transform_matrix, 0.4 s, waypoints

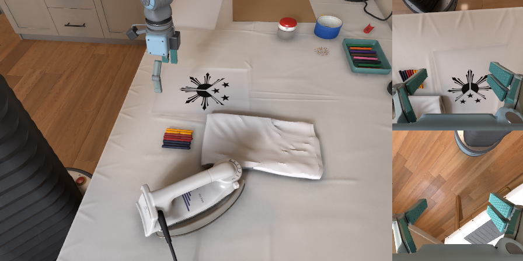R 454 -212 151, 0 0 -100, 0 100 0, 120. L 199 519 78, -2 -2 -100, -68 74 0, 120. Camera 765 211 585, -53 38 -76, 61 79 -2
right matrix: -1.000 0.000 0.000 0.454 0.000 1.000 0.000 -0.212 0.000 0.000 -1.000 0.151; gripper: 0.120
left matrix: -0.737 -0.675 -0.019 0.199 -0.675 0.738 -0.022 0.519 0.029 -0.004 -1.000 0.078; gripper: 0.120

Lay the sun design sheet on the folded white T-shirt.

left matrix: -0.681 -0.732 -0.003 0.182 -0.732 0.681 0.002 0.531 0.001 0.004 -1.000 0.064
